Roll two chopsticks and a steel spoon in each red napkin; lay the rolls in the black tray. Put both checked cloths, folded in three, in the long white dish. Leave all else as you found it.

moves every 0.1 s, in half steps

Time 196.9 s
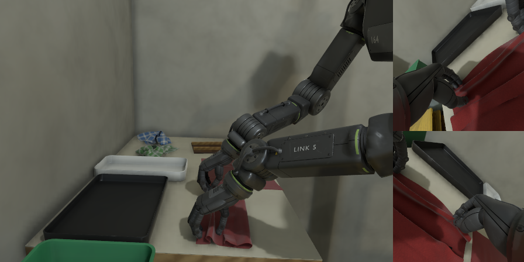C514 R511587433498600497400498507000t513539602i518547605m503545604r490542602l477543591e593525480 L509590390499600503600502492027t512480604i518440605m503441605r490442602l477440592e583516339

Lt502479494i499510498m500505499r500504500l500504500
Lt502482495m500505499r500503500l500503500
Lt501488495i500507498m500505499r500503500l500503500
Lt500496499i500504499m500504500r500504500l500504500
L504502500t499502501i500501500m500502500
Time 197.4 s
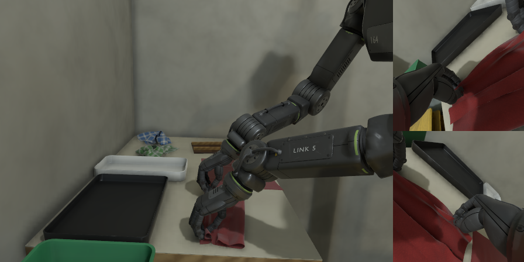C514 R511587433498600497400498507000t513539602i518547605m503545604r490542602l477543591e593525480 L509590390498600503600502492000t514461600i517449603m504448603r490448602l476446592e583516339

Lt499506503i500499501m500500501r500503500l500503500
L502502500t499507503
Lt500506502i500498501r500502500l500502500
L502504500t500505502
Li500498501m500499501
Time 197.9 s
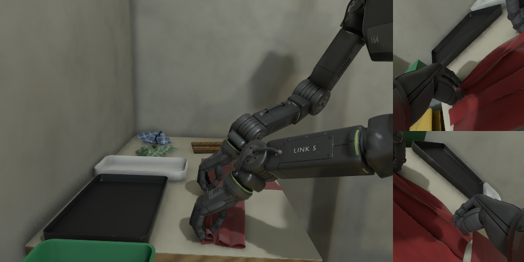C514 R511587433498600497400498507000t513539602i518547605m503545604r490542602l477543591e593525480 L509590390498600503600502492006t513467602i517449604m504448604r490450602l476449592e583516339

Lt500505502r500499500l501499500
L502502500m500500501r500498500l501498500
Lt500502501m500498501r500501500l501500500
Lt500494498i500502499m500501500l500501500
L504504500t501487495i500507498m500502499l500502500
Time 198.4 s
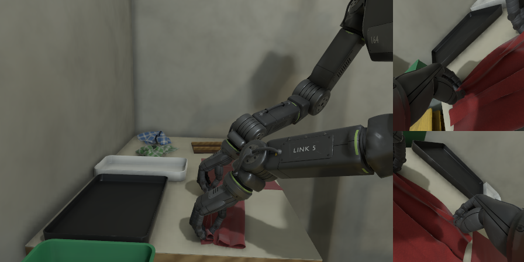C514 R511587433498600497400498507000t513539602i518547605m503545604r490542602l477543591e593525480 L509590390498600503600502492003t513465602i517450604m504449604r490451602l477449592e583516339

Lt502486494i500508498m500503499
hold
Lt501490496m500502500l500501500
Lt501490496r500501500
L502502500i500507498m500502500l500501500
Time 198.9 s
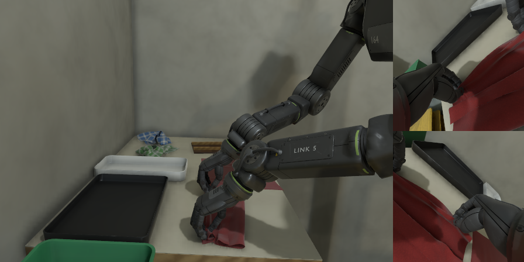C514 R511587433498600497400498507000t513539602i518547605m503545604r490542602l477543591e593525480 L509590390498600503600502492000t514461601i517451604m504451603r490452602l477450592e583516339

Lt501490496r500502500l500501500
Lt501489495i500508497l500501500
Lm500503499l500501500
Ll500501500
hold
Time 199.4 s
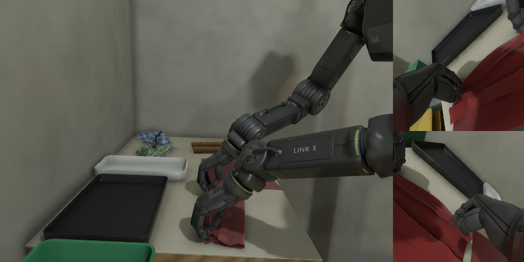C514 R511587433498600497400498507000t513539602i518547605m503545604r490542602l477543591e593525480 L509590390498600503600502492000t514461601i518451604m504452603r490453602l477452592e583516339

hold
hold
hold
hold
hold
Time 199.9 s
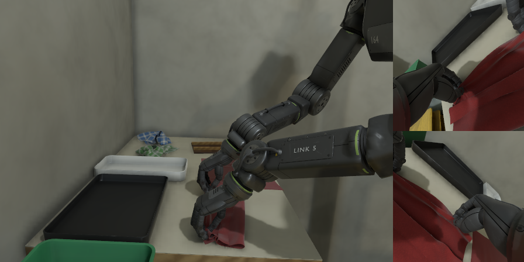C514 R511587433498600497400498507000t513539602i518547605m503545604r490542602l477543591e593525480 L509590390498600503600502492000t514461601i518451604m504452603r490453602l477452592e583516339

hold
hold
hold
hold
hold
hold
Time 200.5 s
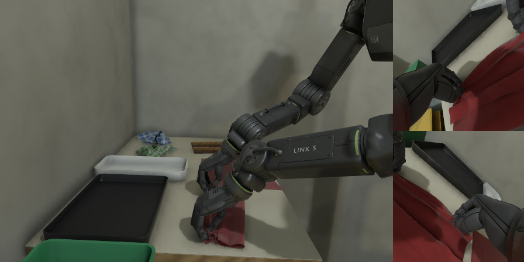C514 R511587433498600497400498507000t513539602i518547605m503545604r490542602l477543591e593525480 L509590390498600503600502492000t514461601i518451604m504452603r490453602l477452592e583516339

hold
hold
hold
hold
hold
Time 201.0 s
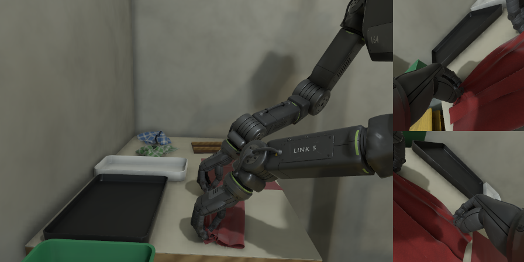C514 R511587433498600497400498507000t513539602i518547605m503545604r490542602l477543591e593525480 L509590390498600503600502492000t514461601i518451604m504452603r490453602l477452592e583516339

hold
hold
hold
hold
hold
hold
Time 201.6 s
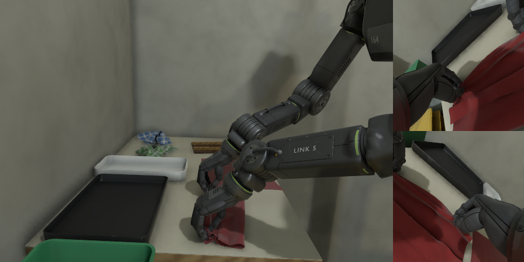C514 R511587433498600497400498507000t513539602i518547605m503545604r490542602l477543591e593525480 L509590390498600503600502492000t514461601i518451604m504452603r490453602l477452592e583516339

hold
hold
hold
hold
hold
hold
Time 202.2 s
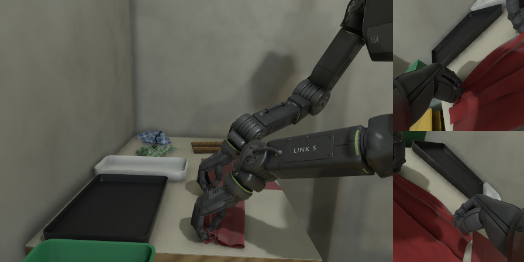C514 R511587433498600497400498507000t513539602i518547605m503545604r490542602l477543591e593525480 L509590390498600503600502492000t514461601i518451604m504452603r490453602l477452592e583516339

hold
hold
hold
hold
hold
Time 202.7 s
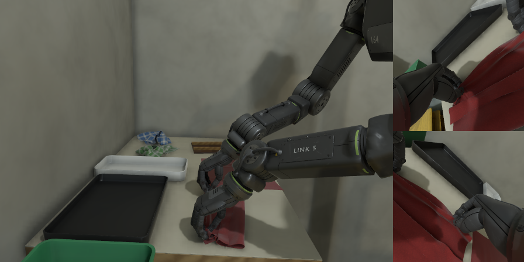C514 R511587433498600497400498507000t513539602i518547605m503545604r490542602l477543591e593525480 L509590390498600503600502492000t514461601i518451604m504452603r490453602l477452592e583516339

hold
hold
hold
hold
hold
hold
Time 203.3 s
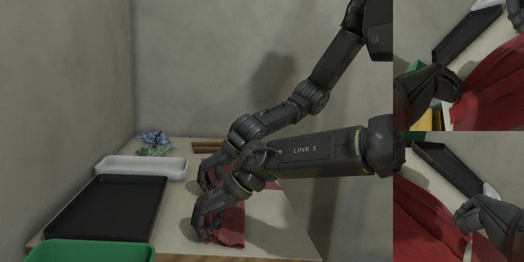C514 R511587433498600497400498507000t513539602i518547605m503545604r490542602l477543591e593525480 L509590390498600503600502492000t514461601i518451604m504452603r490453602l477452592e583516339

hold
hold
hold
hold
hold
hold
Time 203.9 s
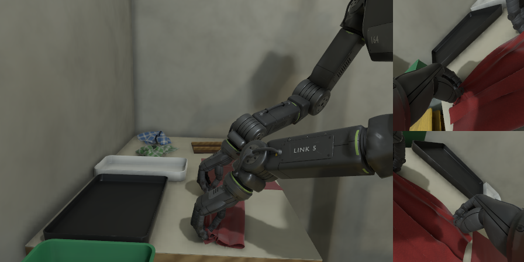C514 R511587433498600497400498507000t513539602i518547605m503545604r490542602l477543591e593525480 L509590390498600503600502492000t514461601i518451604m504452603r490453602l477452592e583516339

hold
hold
hold
hold
hold
hold
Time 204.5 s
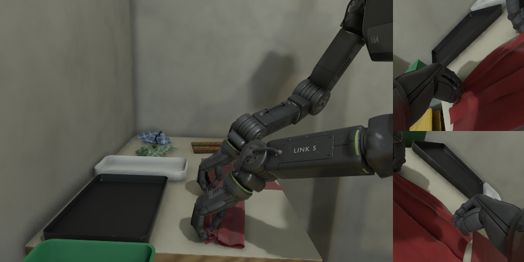C514 R511587433498600497400498507000t513539602i518547605m503545604r490542602l477543591e593525480 L509590390498600503600502492000t514461601i518451604m504452603r490453602l477452592e583516339

hold
hold
hold
hold
hold
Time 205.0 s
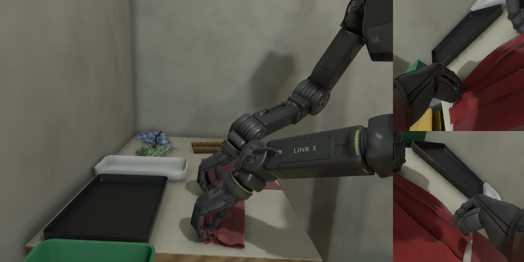C514 R511587433498600497400498507000t513539602i518547605m503545604r490542602l477543591e593525480 L509590390498600503600502492000t514461601i518451604m504452603r490453602l477452592e583516339

hold
hold
hold
hold
hold
hold
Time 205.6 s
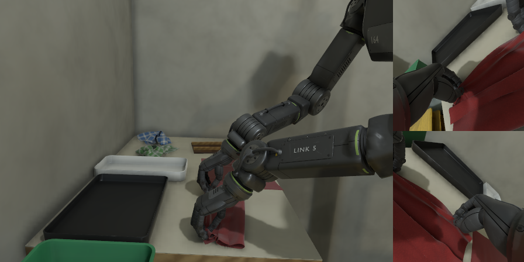C514 R511587433498600497400498507000t513539602i518547605m503545604r490542602l477543591e593525480 L509590390498600503600502492000t514461601i518451604m504452603r490453602l477452592e583516339

hold
hold
hold
hold
hold
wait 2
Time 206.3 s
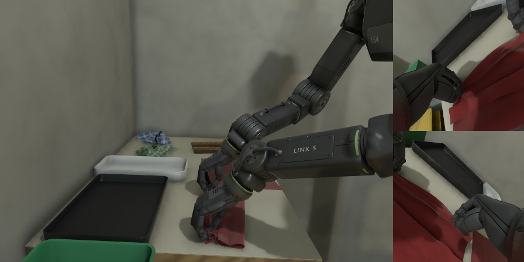C514 R511587433498600497400498507000t513539602i518547605m503545604r490542602l477543591e593525480 L509590390498600503600502492000t514461601i518451604m504452603r490453602l477452592e583516339

hold
hold
hold
hold
hold
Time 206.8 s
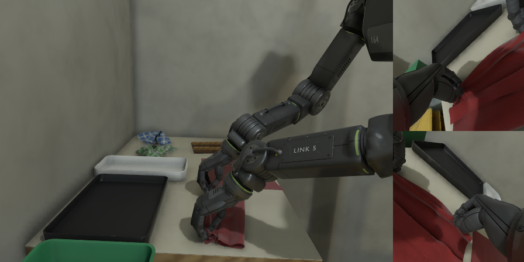C514 R511587433498600497400498507000t513539602i518547605m503545604r490542602l477543591e593525480 L509590390498600503600502492000t514461601i518451604m504452603r490453602l477452592e583516339

hold
hold
hold
hold
hold
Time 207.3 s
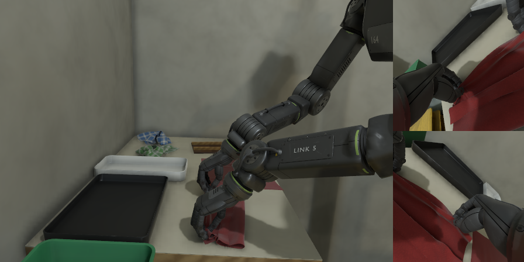C514 R511587433498600497400498507000t513539602i518547605m503545604r490542602l477543591e593525480 L509590390498600503600502492000t514461601i518451604m504452603r490453602l477452592e583516339

hold
hold
hold
hold
hold
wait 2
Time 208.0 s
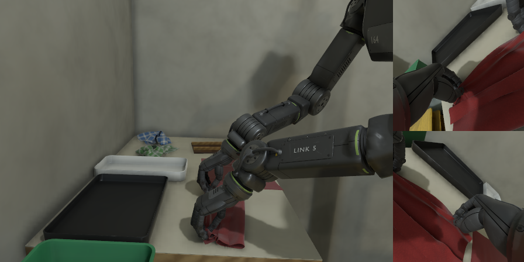C514 R511587433498600497400498507000t513539602i518547605m503545604r490542602l477543591e593525480 L509590390498600503600502492000t514461601i518451604m504452603r490453602l477452592e583516339

hold
hold
hold
hold
hold
hold
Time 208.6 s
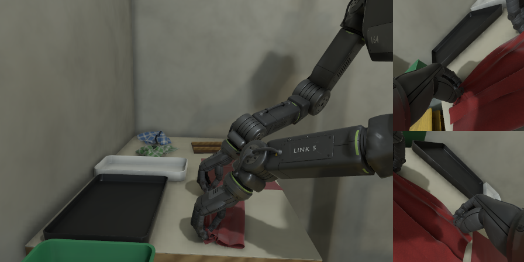C514 R511587433498600497400498507000t513539602i518547605m503545604r490542602l477543591e593525480 L509590390498600503600502492000t514461601i518451604m504452603r490453602l477452592e583516339

hold
hold
hold
hold
hold
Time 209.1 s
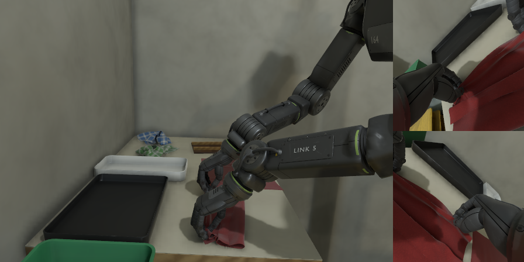C514 R511587433498600497400498507000t513539602i518547605m503545604r490542602l477543591e593525480 L509590390498600503600502492000t514461601i518451604m504452603r490453602l477452592e583516339

hold
hold
hold
hold
hold
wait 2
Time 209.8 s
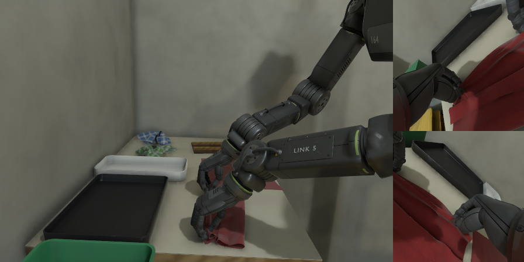C514 R511587433498600497400498507000t513539602i518547605m503545604r490542602l477543591e593525480 L509590390498600503600502492000t514461601i518451604m504452603r490453602l477452592e583516339

hold
hold
R502494500 L504500500
R504490500 L504498500
R508486501 L504492500i499509497
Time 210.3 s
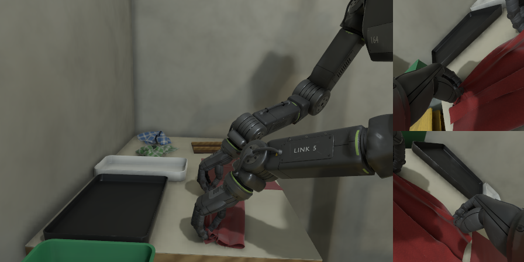C514 R511586433498600497400498507000t513539602i518547605m503545604r490542602l477543591e593525481 L509590390498600503600502492000t514461601i518450604m504452603r490453602l477452592e583516339

R510482501500502502500 L506488501
R514476502 L508482499502500500500
R520472500500504502500 L510478499502500502500t501489495r500501500
R524472499500502502500 L512476499l500501500
R530476500500502504500 L516476500500502502500
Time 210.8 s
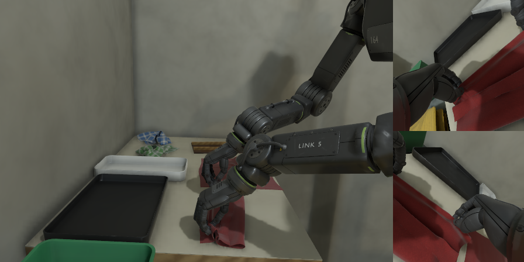C514 R515581433497600497400497508000t513539602i518547605m503545604r490542602l477543591e596526483 L511586390498600504600503492000t514461601i518450604m504452603r490454602l477452592e584515336

R534482500 L518478498500502502500
R536486498501500504500 L520480498501500504500
R538490499501500504500i498488495 L522482499
R538492499501500506500 L524484499500500504500
R540494499 L524488499499500506500
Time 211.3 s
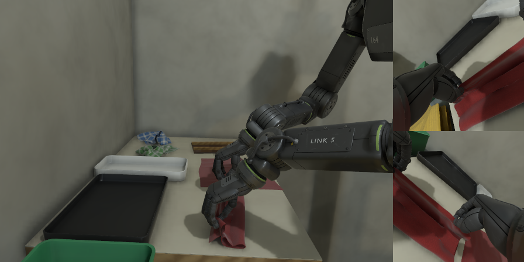C514 R522578433493600497401493509000t512540601i517547605m503545604r490542602l477543591e602529486 L515583390495600504600505492000t514461601i518450604m504452603r490454602l477453592e587515332

R540496499499500506500 L525490497499500506500
R541498497 L527492497501500506500
R541500497499500506500 L529494497
R539504497501502504500e525506509 L528496499501500504500
R538508499501502504500 L529500497500500504500
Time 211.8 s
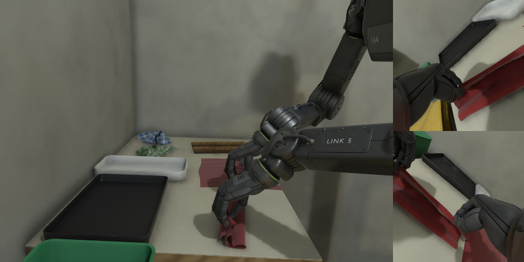C514 R530578432490599497401490509000t512540601i516548605m503545604r490542602l477543591e609530488 L520581389491600505599509492000t514461601i518450604m504452603r490454602l477453592e592515329

R536512498501502504500 L529502497499500506500
R536516498 L529504497
R534518498500502504500 L526506499501502504500
R532520498 L524508499501502504500
R527518497500502504500 L522508499
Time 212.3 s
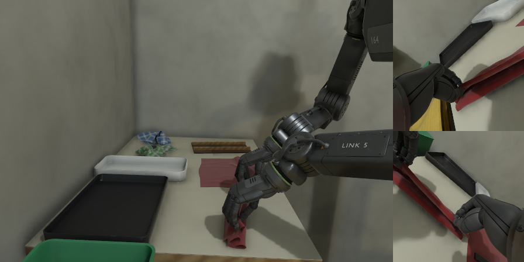C514 R537582431487599498401487510000t512540601i516548605m503545604r490542602l477543591e614532488 L525583389488599505599512491000t514461601i518450605m504452603r490454602l477453592e596516327

R522516499 L520506498500502504500
R518514498 L514504498e505498495
R514510500 L510504499
hold
L504502500
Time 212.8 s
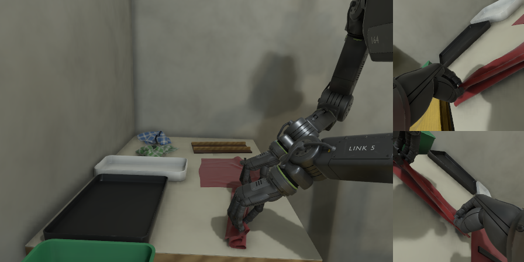C514 R540584431486599498402486511000t512540601i516548605m503545604r490542602l477543591e617532488 L528584388487599505599514490000t514461601i518450605m504452603r490454602l477453592e598516326

hold
hold
L502498500
hold
hold
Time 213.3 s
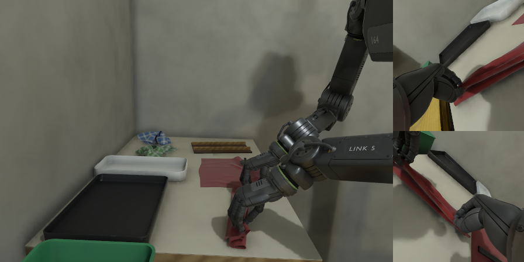C514 R540585431486599498402486511000t512540601i516548605m503545604r490542602l477543591e617532488 L528584388487599505599514490000t514461601i518450605m504452603r490454602l477453592e598516326

hold
hold
hold
hold
hold
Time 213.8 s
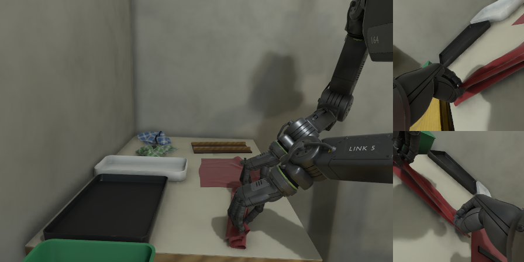C514 R540585431486599498402486511000t512539601i516548605m503545604r490542602l477543591e617532488 L528584388487599505599514490000t514461601i518450605m504452603r490454602l477453592e598516326

hold
Rt502511496i500488496m501497499 L504498500500500498500t501490496i499509497m500502500
R504500500500500498500t501503499i501493498m501500500r500503500l500503501 Lt500498500i500505499m500499501r500497500l500497500
R506500501500502496500t501492502i501501499m500505501r500509500l499508501 L506498501499502496500t499510502i500498500m500495501r500492500l499492500
R508500501499502492500t500490503i501501500m500504501r500507500l500506500 L508498499499502494500t499512503i500498501m500496501r500494500l500494500
R510502501499502492500t500484502i500508499m500509500r500507500l499509500 L508498499499502492500t499518502i500491501m500492501r500492500l500493500
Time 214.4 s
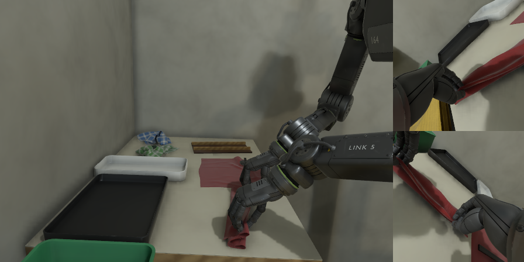C514 R540585431489599498401489512004t513532604i518548605m503549605r490549602l477549592e617532488 L529584388490599505599511490009t513470604i518449605m503448605r490448602l476447592e598516326

R510502499499502492500t500492501i500504500m500503500l501504500 L508498499499502490500t500512502i500493501r500494500l501494500
R510502499499502492500t500492500i500507500m500507500r500508500l500507500 L510498499499504490500t500507500
R510500499499502490500t500495500i500505500l501506500 L510498499499504490500
R510500501499502490500t500496500 L510498499499504490500
R510500501499502492500i500502500 L508498501499502492500
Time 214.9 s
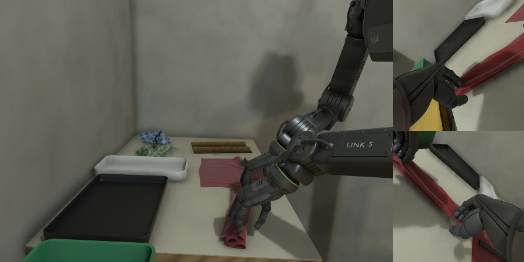C514 R542585431496600497401496513023t513522604i518557605m503557605r490557602l477558592e617532487 L531584388497600504599503487023t512479604i518443606m503443605r490443602l477441592e596514325

R508500501499502494500 L508498501499502494500
R508500501499502494500 L506498501499502494500
hold
hold
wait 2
R502502500 L506500501
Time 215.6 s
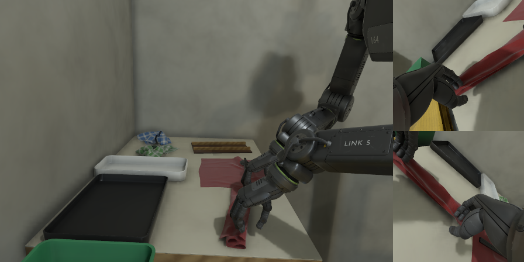C514 R543585431499600497401500514023t513521604i518557605m503557605r490557602l477559592e617532487 L531584387501600504599500486023t512479604i518443606m503443605r490443602l477441592e595513324

R504504500498498498500 L508500501498500498500
R506506501499498496500 L512502501499500496500
R510506501 L514504502499500494500
R512508499499500494500 L518506500499500494500
R514510498499500492500 L522508499499500492500
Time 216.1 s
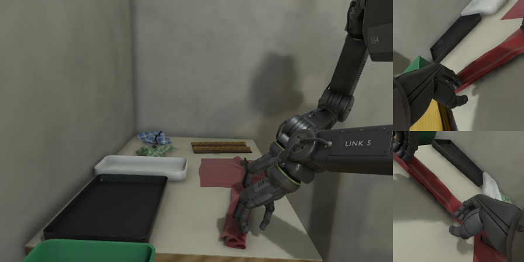C514 R545587430502600496401502513023t513521604i518557605m503557605r490557602l477559592e617532487 L533585387504600503599497486023t512479604i518443606m503443605r490443602l477441592e595514324

R516508498499500492500 L522512499497500492500
R518506498499500492500 L520514498497500492500
R518504498499500492500 L520514498499500492500
R518502498499500490500 L522512499499502492500
R520500498499500490500e497498506 L523508497499502492500
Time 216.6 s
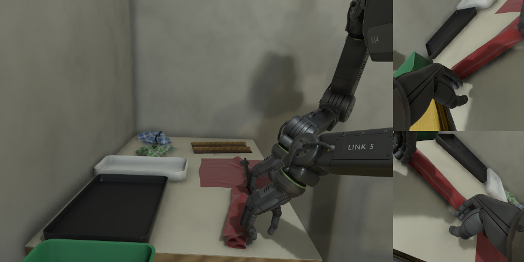C514 R548588430508600495401509514023t513521604i518557605m503557605r490557602l477559592e618532486 L538587387510599502599490486023t512479604i518443606m503443605r490443602l477441592e596514324

R522500499499498492500 L525506497499500492500
R524500499499498494500 L525504497499500494500
R524500499499500496500 L526502499
R524498499 L529500497
R525498497 L529498497
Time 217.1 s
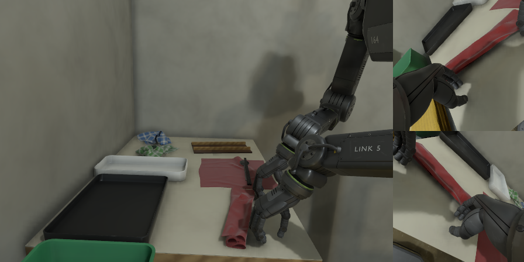C514 R553588429513599495402513513023t513521604i518557605m503557605r490557602l477559592e619532487 L543588386514599501598486486023t512479604i518443606m503443605r490443602l477441592e598513323

R527498497 L529498497
R525500497 L526498499
R522500499 L525500497e505494491
R520500498 L522500499
R516500500 L516498498
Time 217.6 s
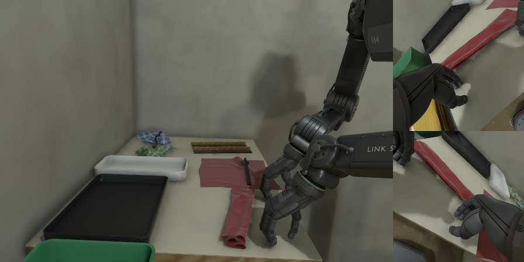C514 R558588429513599495402513513023t513521604i518557605m503557605r490557602l477559592e622533488 L548588385514599501598487486023t512479604i518443606m503443605r490443602l477441592e600513321

R512500499 L512498499
L508498501
hold
hold
hold
R500492502 L498492502500502502500
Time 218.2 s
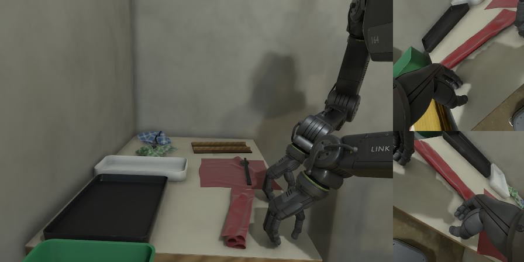C514 R559588428513599495402513513023t513521604i518557605m503557605r490557602l477559592e623533488 L550588385514599501598486486023t512479604i518443606m503443605r490443602l477441592e601512320

R496486503500502502500 L492486501501502504500
R487476504501506506500 L482476502501504506500
R479472506501506508500 L471470505503506508500
R473470507501506506500 L463470506
R467474508 L457474507
